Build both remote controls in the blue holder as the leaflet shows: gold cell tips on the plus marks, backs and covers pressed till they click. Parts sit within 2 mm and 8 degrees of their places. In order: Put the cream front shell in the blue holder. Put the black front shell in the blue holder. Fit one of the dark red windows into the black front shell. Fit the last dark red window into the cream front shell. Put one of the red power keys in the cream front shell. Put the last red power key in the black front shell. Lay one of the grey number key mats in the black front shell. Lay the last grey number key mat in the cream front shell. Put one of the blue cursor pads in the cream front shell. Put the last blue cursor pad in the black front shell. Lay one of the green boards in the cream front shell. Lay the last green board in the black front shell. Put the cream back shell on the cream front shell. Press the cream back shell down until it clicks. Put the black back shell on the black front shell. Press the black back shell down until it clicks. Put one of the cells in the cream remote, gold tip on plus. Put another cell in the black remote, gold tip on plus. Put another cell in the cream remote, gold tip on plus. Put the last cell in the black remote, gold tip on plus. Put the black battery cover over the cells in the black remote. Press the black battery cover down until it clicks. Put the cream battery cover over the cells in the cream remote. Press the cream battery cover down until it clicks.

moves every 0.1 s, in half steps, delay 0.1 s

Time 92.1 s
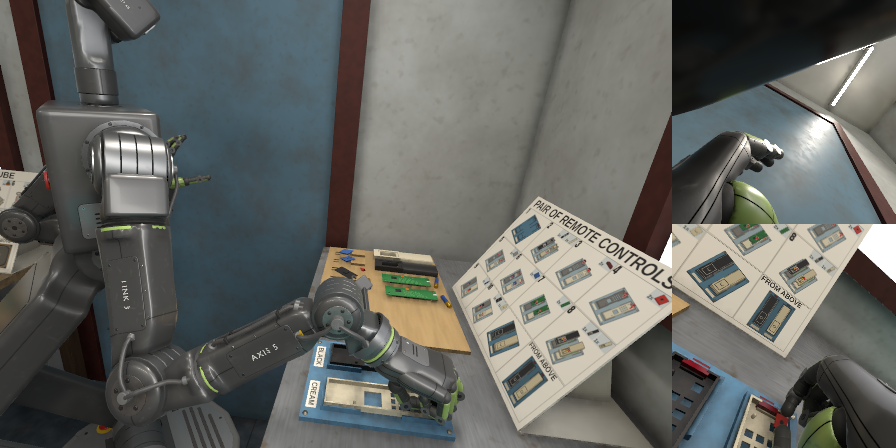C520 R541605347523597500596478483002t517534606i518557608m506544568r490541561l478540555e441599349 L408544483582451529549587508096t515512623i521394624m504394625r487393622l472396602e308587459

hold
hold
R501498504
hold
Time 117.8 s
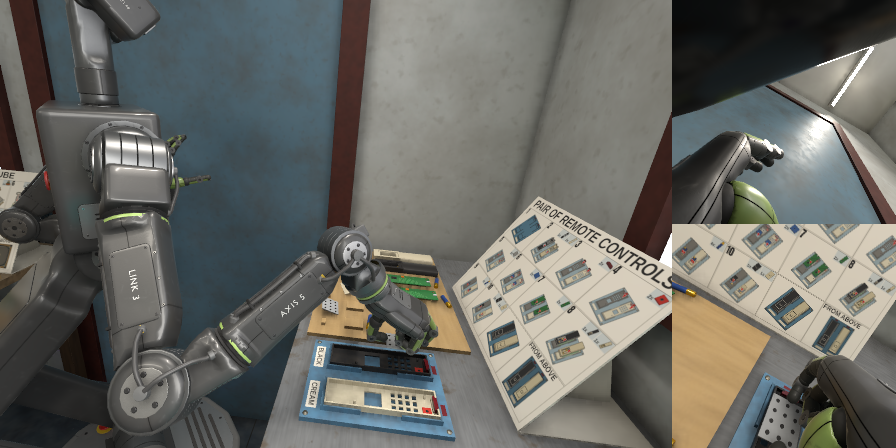C520 R534601373502599516599499489024t516520606i516574608m506544568r490542560l478540554e448588335 L408544483582451529549587508096t515512623i521394624m504394625r487393622l472396602e308587459

R501520502
hold
R500500503
hold
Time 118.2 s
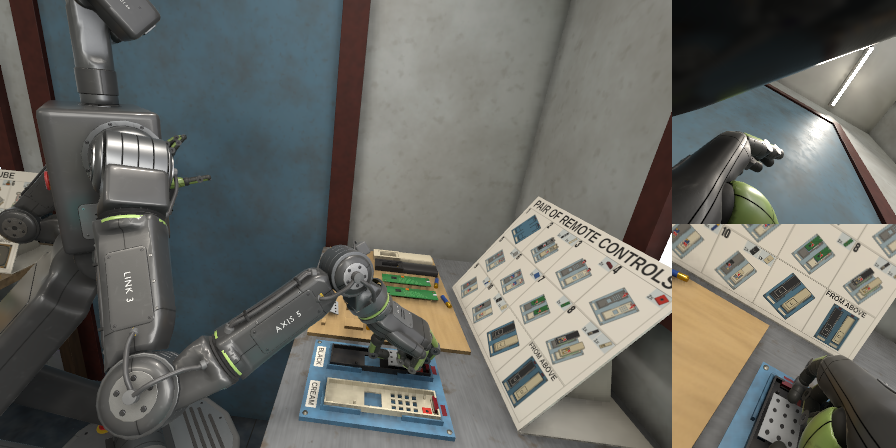C520 R534605372503599516599499489024t516520606i516574608m506544568r490542560l478540554e447589336 L408544483582451529549587508096t515512623i521394624m504394625r487393622l472396602e308587459

hold
R500502503
R500506503
R500506503
hold
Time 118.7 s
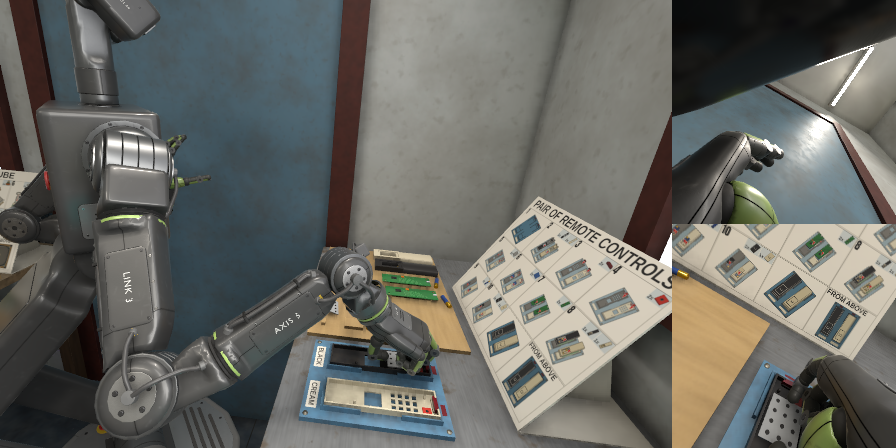C520 R534606372503599516599499489024t516520606i516574608m506544568r490542560l478540554e446590336 L408544483582451529549587508096t515512623i521394624m504394625r487393622l472396602e308587459

R500500503
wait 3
R501498502t501502500
hold
R501500502
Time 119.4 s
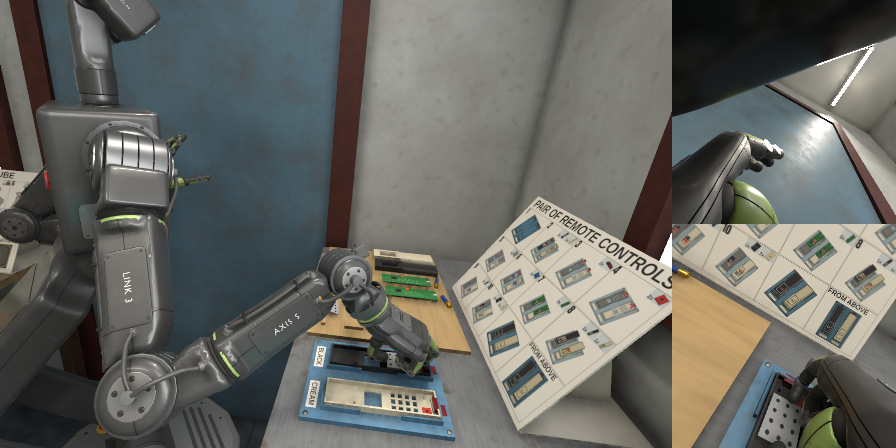C520 R534606372503599516599499489024t517520607i516574608m506544568r490542560l478540554e446590336 L408544483582451529549587508096t515512623i521394624m504394625r487393622l472396602e308587459

hold
R500502503
R500502503
R500502503
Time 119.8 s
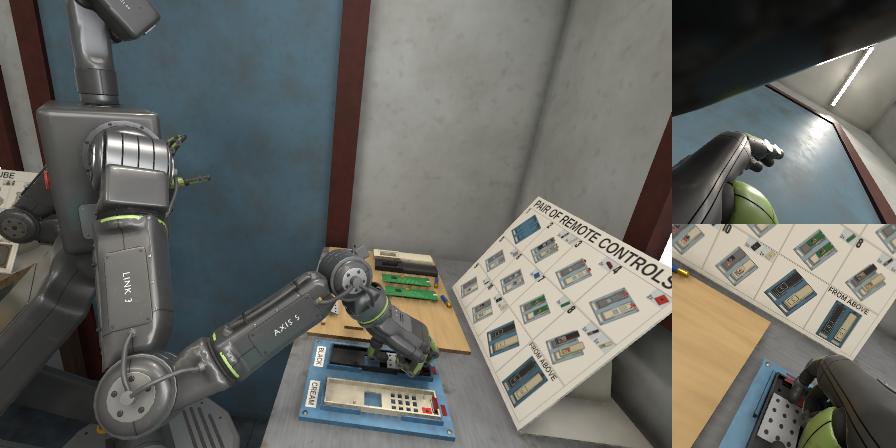C520 R534607372503599516599499489024t517519607i516574608m506544568r490542560l478540554e446590336 L408544483582451529549587508096t515512623i521394624m504394625r487393622l472396602e308587459

R501502502
hold
hold
R500500503
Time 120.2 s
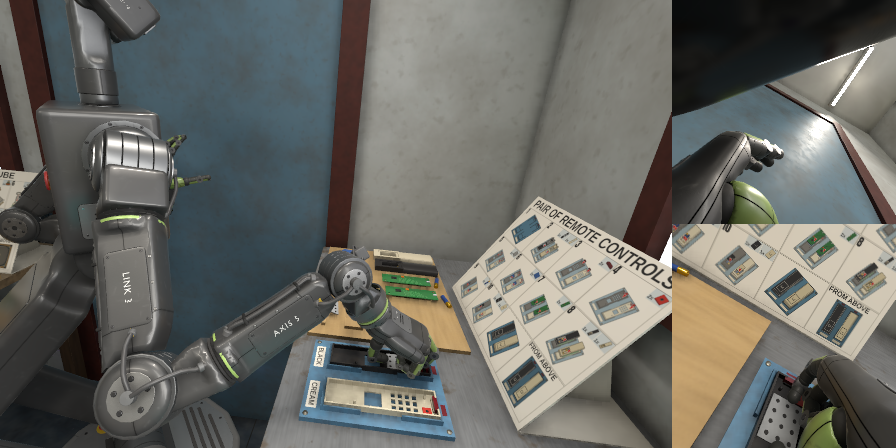C520 R534607372503599516599499489024t517519607i516574608m506544568r490542560l478540554e446590336 L408544483582451529549587508096t515512623i521394624m504394625r487393622l472396602e308587459

hold
hold
hold
hold
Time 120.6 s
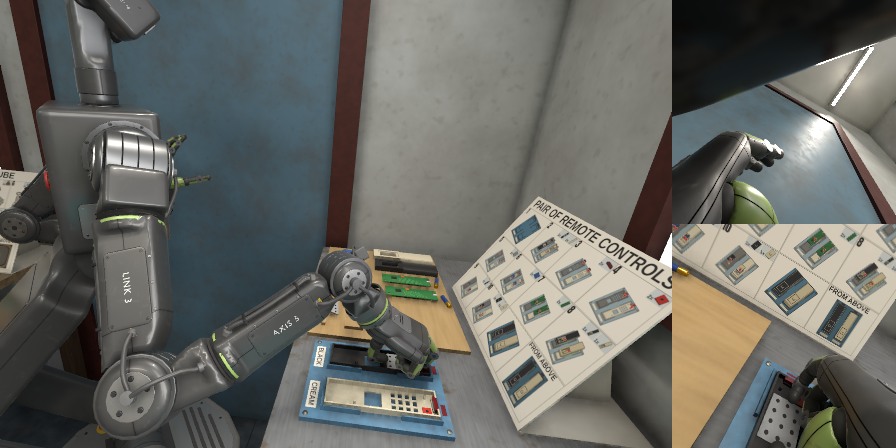C520 R534607372503599516599499489024t517519607i516574608m506544568r490542560l478540554e446590336 L408544483582451529549587508096t515512623i521394624m504394625r487393622l472396602e308587459

hold
hold
Rt500501500i500498500
Rt500501500i500499500
Rt499498500i500502500
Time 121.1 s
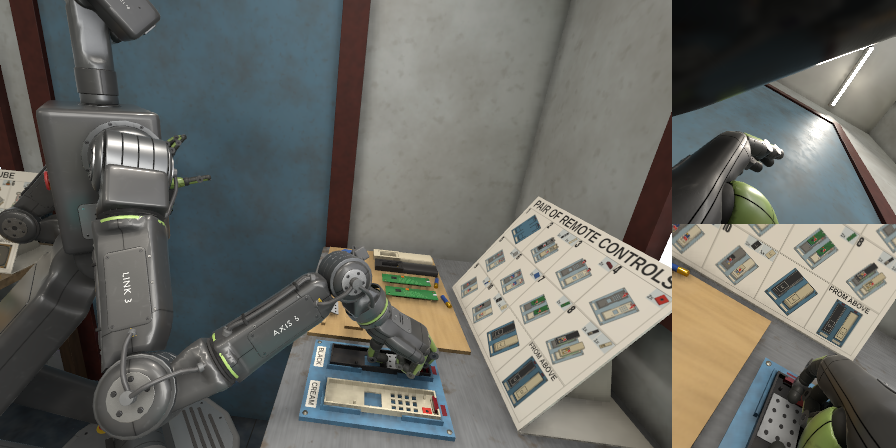C520 R534607372503599516599499489024t517519607i516574608m506544568r490542560l478540554e446590336 L408544483582451529549587508096t515512623i521394624m504394625r487393622l472396602e308587459

Rt499496502i499504500
Rt499495502i499505500
hold
Rt500496502
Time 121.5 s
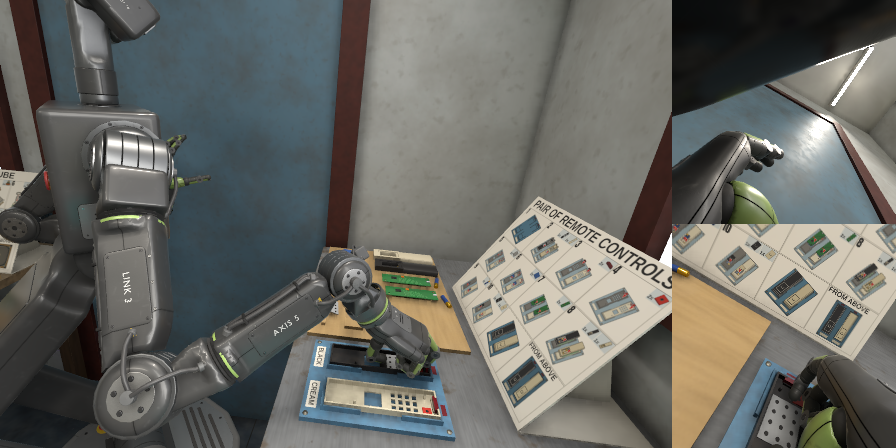C520 R534607372503599516599499489030t516516608i516578608m506544568r490542560l478540554e446590336 L408544483582451529549587508096t515512623i521394624m504394625r487393622l472396602e308587459

Rt500497502
R500500503t500496502
R500498503t500496502
R500492503t500496502
R500480503
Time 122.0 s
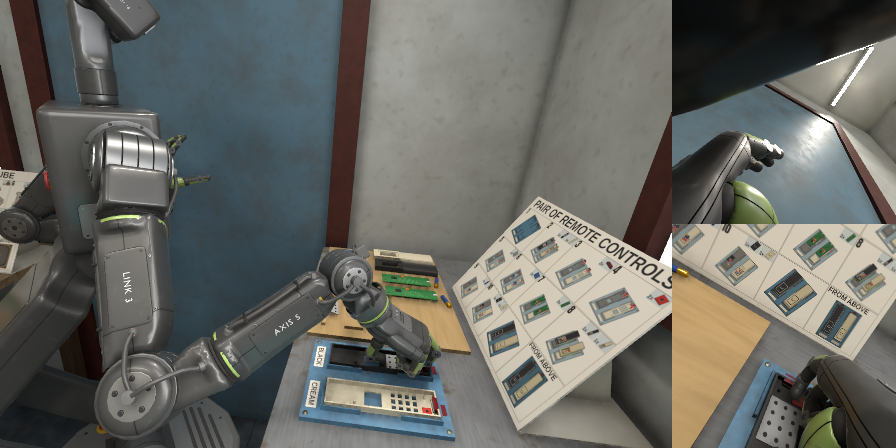C520 R534607372502599516599499489032t516514609i516579608m506544568r490542560l478540554e447590336 L408544483582451529549587508096t515512623i521394624m504394625r487393622l472396602e308587459

R500474503t500499500i500501501m500500501r500500501l500500501
R500478503t500502498m500500503r500499503l500499502
R501486502m500500505r500498503l501499504
R501492502t499502499r500499503l501499504
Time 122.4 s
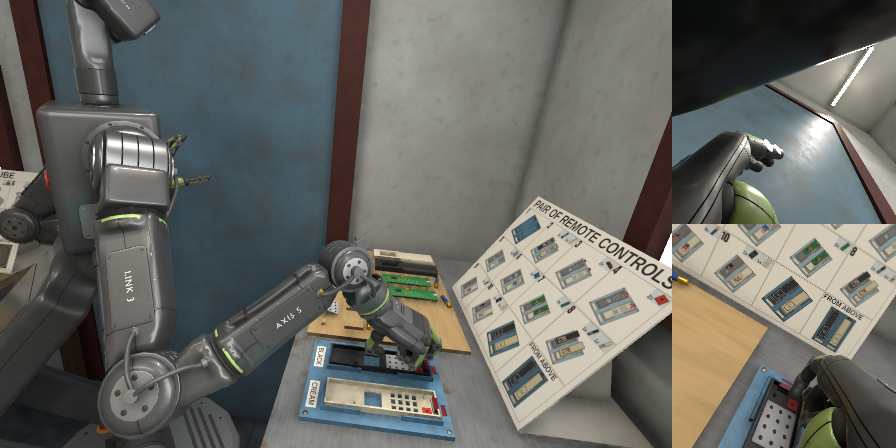C520 R534602372503599516599499489033t516513609i516580609m506543570r490541562l478540556e448589335 L408544483582451529549587508096t515512623i521394624m504394625r487393622l472396602e308587459

Rm500500503r500500502
Rr500500502
Rm500500501r500500502l500500501
R498488507500494500500i500500501
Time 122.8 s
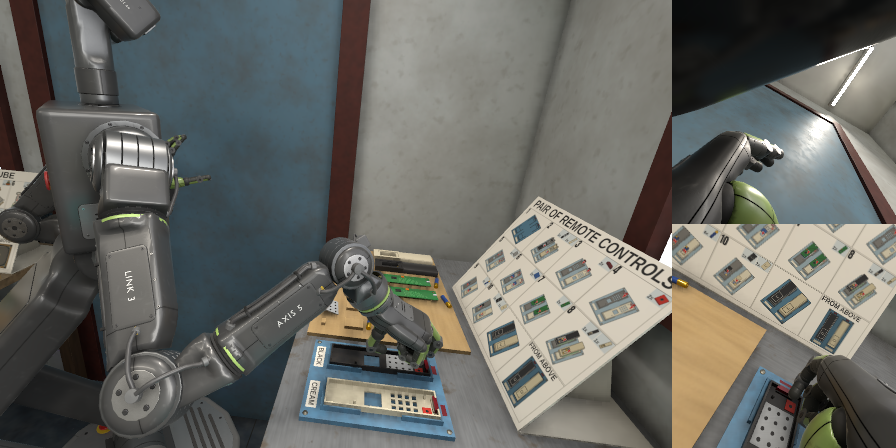C520 R534602372503599516599499489032t516515609i516580609m506543574r490540565l479539559e448588335 L408544483582451529549587508096t515512623i521394624m504394625r487393622l472396602e308587459

R490462516502482499500
R478450530507464499500
R464458550514440501500
R455472567518422503500
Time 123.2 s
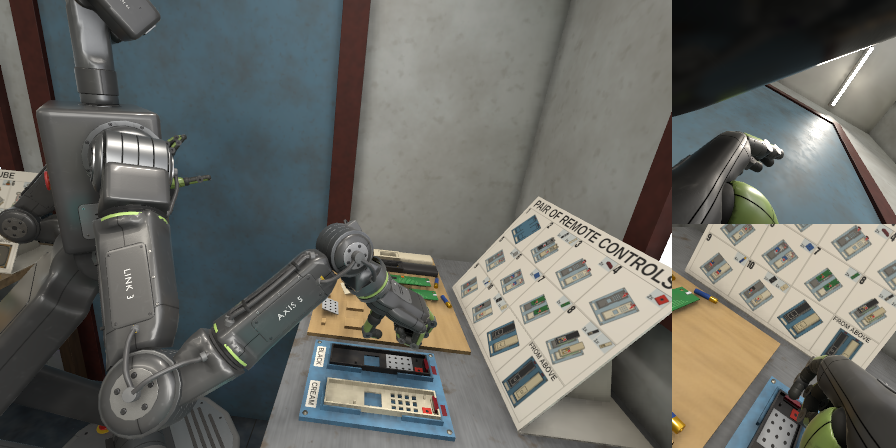C520 R529594378498598522599499516032t516515609i516580610m506543574r490540566l478539560e450586333 L408544483582451529549587508096t515512623i521394624m504394625r487393622l472396602e308587459

R453484571519416507500
R454492572519414510500
R454498575516414512500
R454504575515414514500e558484523
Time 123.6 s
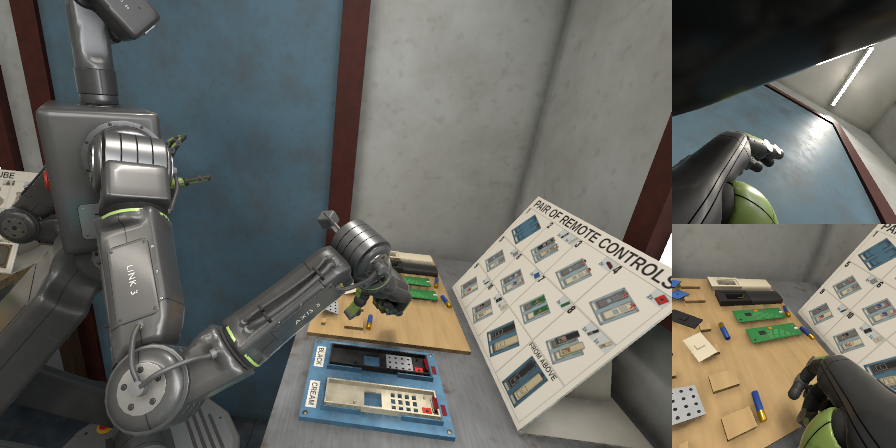C520 R518592394476593526570498572032t516515609i516580610m506543574r490540566l478539560e456582332 L408544483582451529549587508096t515512623i521394624m504394625r487393622l472396602e308587459

R453510576513414518500e566488538
R454518575510418518500e569492551
R459524568506426516500e564496558
R468530555503442513500e549492547
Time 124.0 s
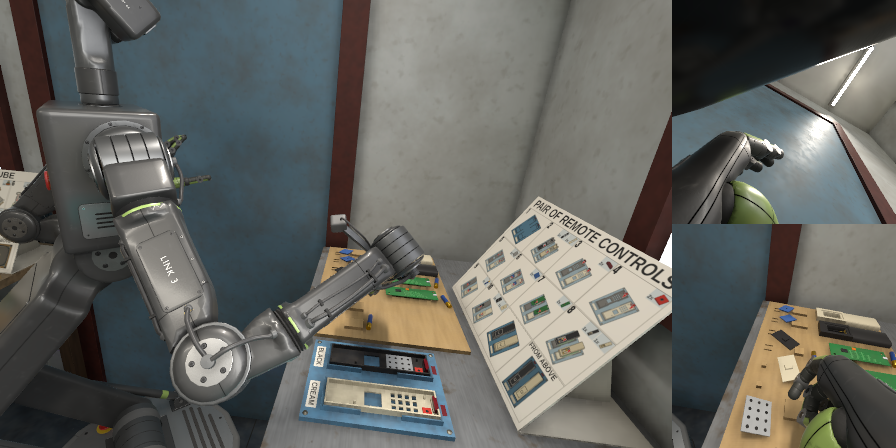C520 R507595408452587511517497599032t516515609i516580610m506543574r490540566l478539560e470580342 L408544483582451529549587508096t515512623i521394624m504394625r487393622l472396602e308587459

R479536534501462510500e529490527
R489532518500482506500e512498514
R495518507501494502500
R500504503
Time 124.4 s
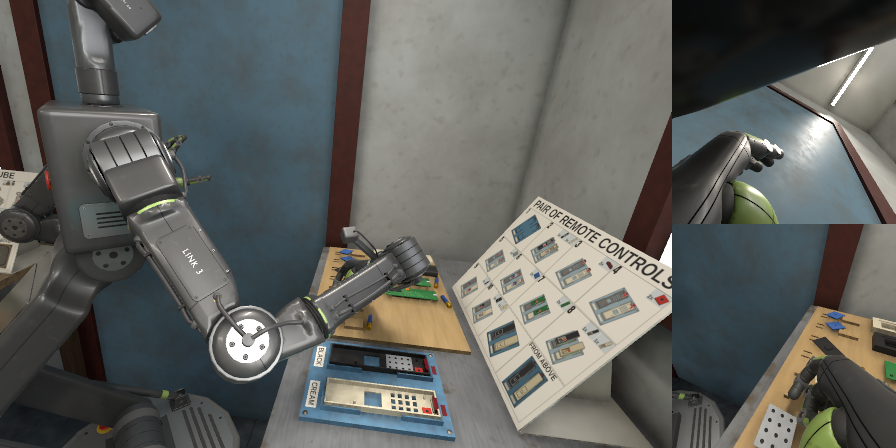C520 R504601413447585502498496600032t516515609i516580610m506543574r490540566l478539560e474579346 L408544483582451529549587508096t515512623i521394624m504394625r487393622l472396602e308587459

R500498503500500500500
hold
hold
R497510503
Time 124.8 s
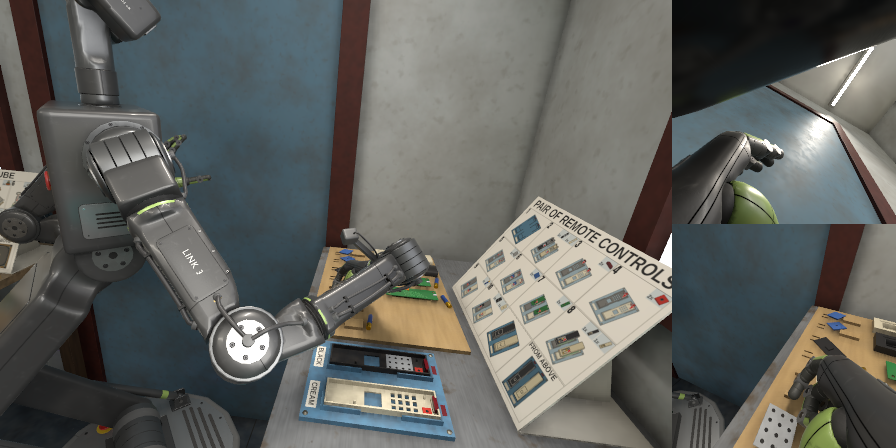C520 R504601413447585502498496600032t516515609i516580610m506543574r490540566l478539560e474579346 L408544483582451529549587508096t515512623i521394624m504394625r487393622l472396602e308587459

R493522501500502500500
R493522501
R494514502
R497508503
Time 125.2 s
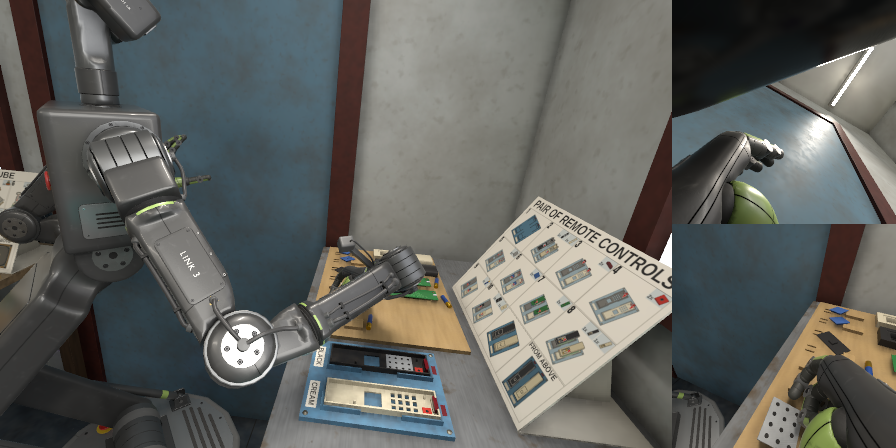C520 R503605413447585503499496600032t516515609i516580610m506543574r490540566l478539560e472581346 L408544483582451529549587508096t515512623i521394624m504394625r487393622l472396602e308587459

R497506503
hold
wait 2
Rt501504498i501495498
hold
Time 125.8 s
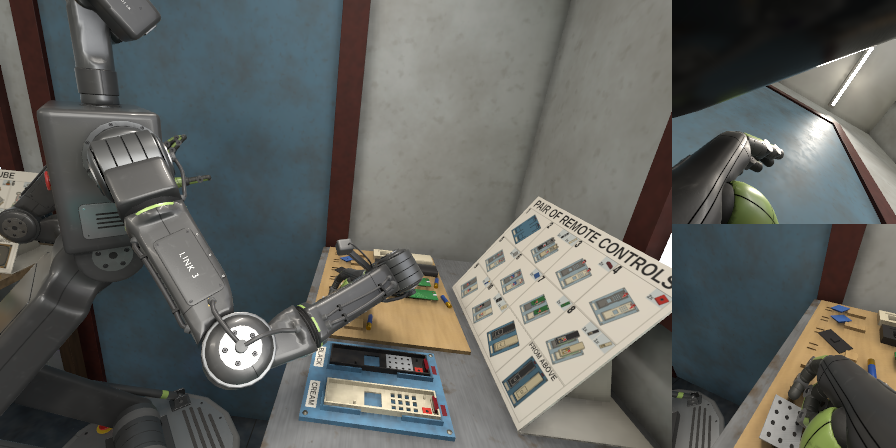C520 R502606413447585503499496600032t516515609i516580610m506543574r490540566l478539560e472581346 L408544483582451529549587508096t515512623i521394624m504394625r487393622l472396602e308587459

Rt501504498
Rt500505499i500495499
Ri500495500
Rt500500499i500499500
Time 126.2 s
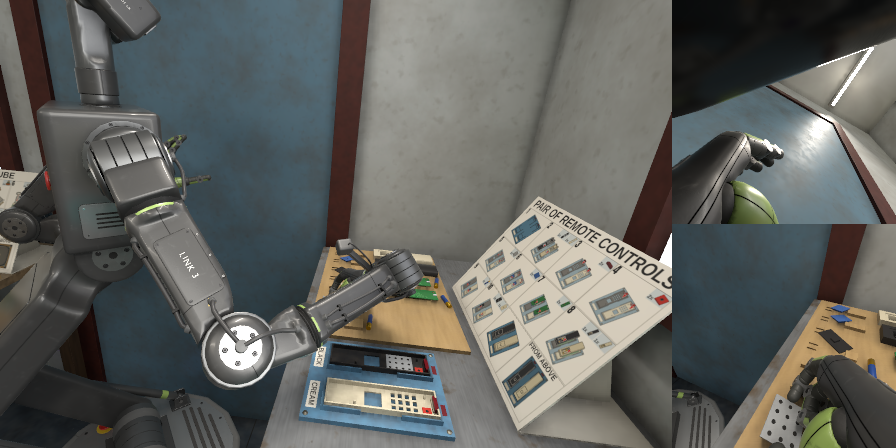C520 R502606413447585503499496600024t516519607i516574608m506543574r490540566l478539560e472581346 L408544483582451529549587508096t515512623i521394624m504394625r487393622l472396602e308587459

Rt500502499i500498499m500500498r500500498l501500498
Rm500500497r500500497
Ri500497499m500500497r500500497l501500497
Rm500500497r500500497
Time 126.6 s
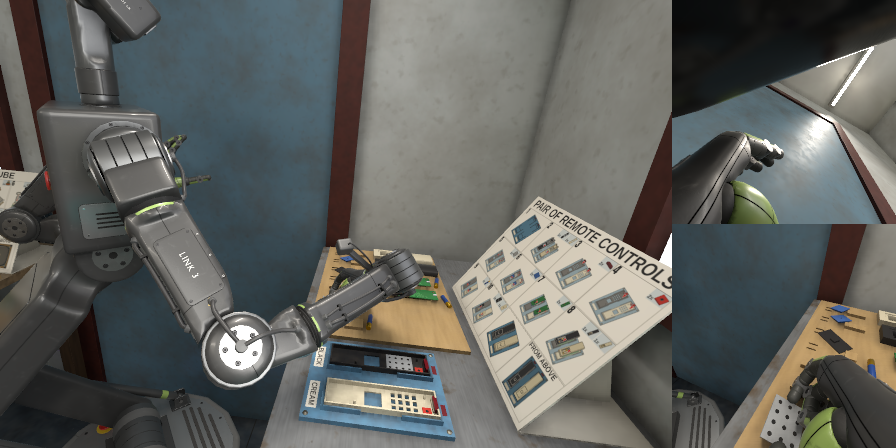C520 R502606413447585503499496600024t516520606i516574607m506543571r490540564l479539558e472581346 L408544483582451529549587508096t515512623i521394624m504394625r487393622l472396602e308587459

Rm500500497l500500498
Rr500501498l500501498
R500498503
R501496502
R504492502
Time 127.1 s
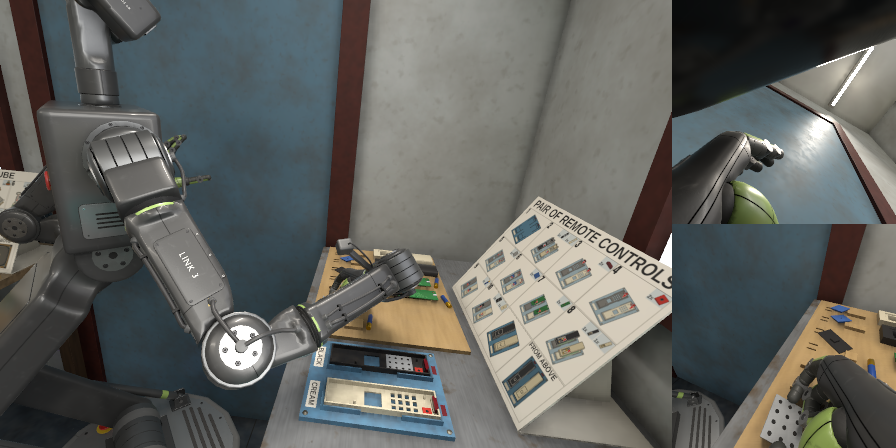C520 R502606413447585503499496600024t516520606i516574608m506543568r490541561l479540555e472581346 L408544483582451529549587508096t515512623i521394624m504394625r487393622l472396602e308587459

R507486502
R507480502
R507476502
R507480502
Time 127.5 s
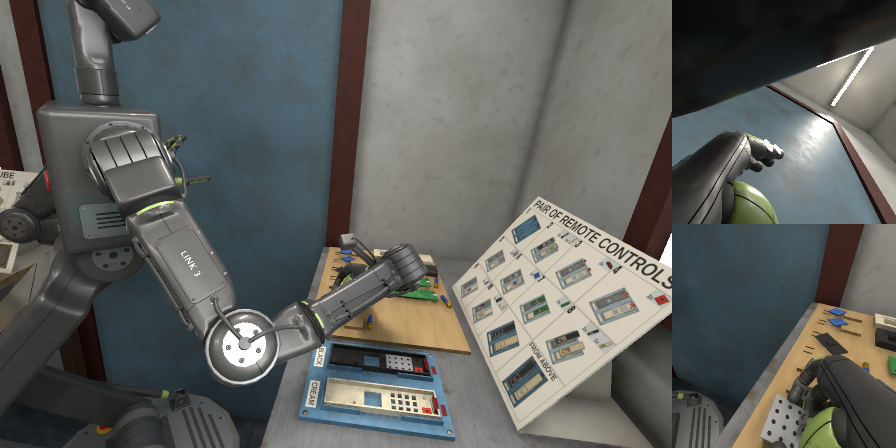C520 R504602413447585503499496600024t516520606i516574608m507543568r490541561l479540555e474580346 L408544483582451529549587508096t515512623i521394624m504394625r487393622l472396602e308587459

hold
hold
R500498503
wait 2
R508478479499516496500
R518458454498536491500
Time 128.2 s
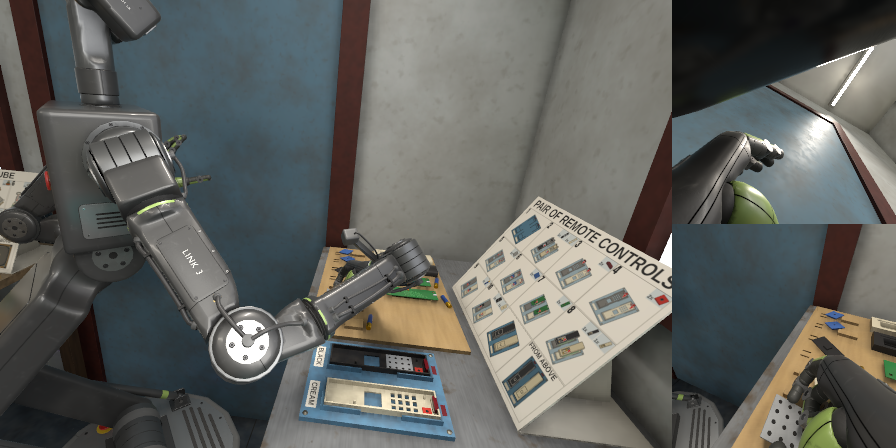C520 R504601412447585503500496600024t516520606i516574608m506543568r490541561l479540555e473578344 L408544483582451529549587508096t515512623i521394624m504394625r487393622l472396602e308587459

R530456423497558487500
R539468402495574483500e419490417
R542478394491582481500e408506437
R543488395488586484500e410516459
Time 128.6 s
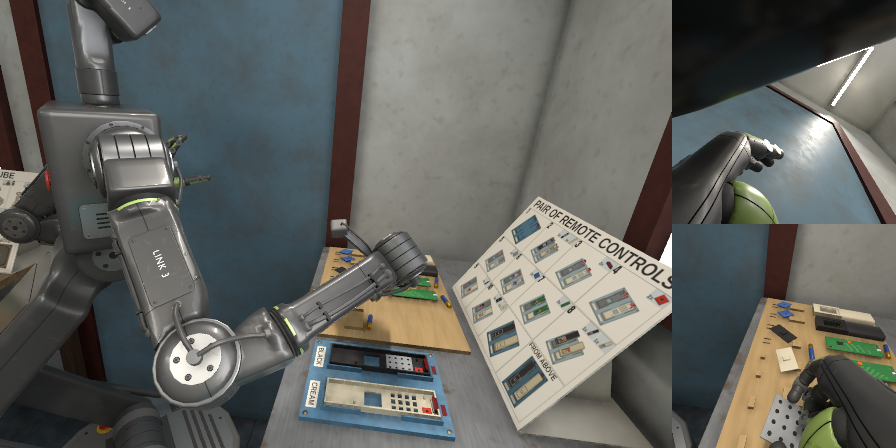C520 R512593395463590522545497589024t516520606i516574608m506543568r490541561l479540555e458576328 L408544483582451528549587508096t515512623i521394624m504394625r487393622l472396602e308587459

R545496397485586486500e422518475
R545502397482584489500e436518487
R545510397481584493500
R546520398480584496500
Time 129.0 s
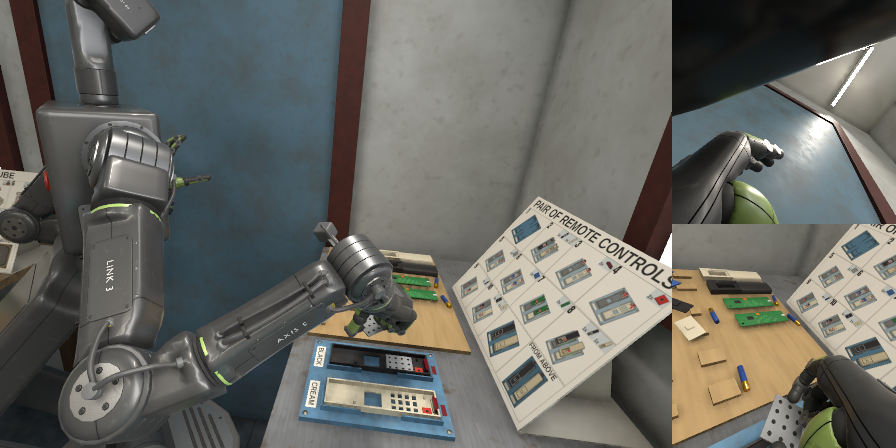C520 R523592372489596527589498545024t516520606i516574608m506543568r490541561l479540555e443579324 L408544483582451529549587508096t515512623i521394624m504394625r487393622l472396602e308587459

R544532411482576497500
R536542429483562499500
R521548457489538499500
R510544484494518500500
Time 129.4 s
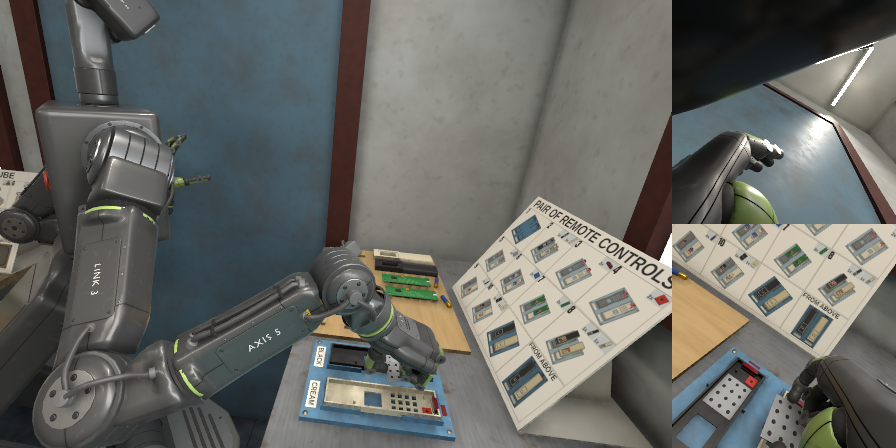C520 R531600353502599517600499496024t516520606i516574608m506543568r490541561l479540555e440582325 L408544483582451529549587508096t515512623i521394624m504394625r487393622l472396602e308587459

R503528497
hold
R501502504498500501500
hold
